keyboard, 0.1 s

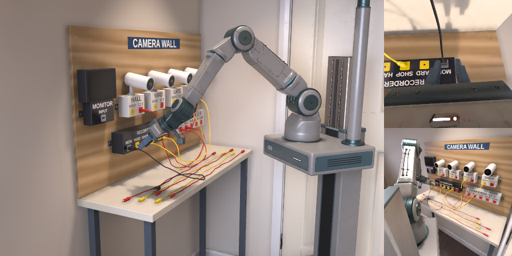R -188 367 1551, -69 66 30, -39 1 -92, 29. Base. Camera 542, 0 19 98, 100 0 0

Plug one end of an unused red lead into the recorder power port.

> d4 f4 s14 q4
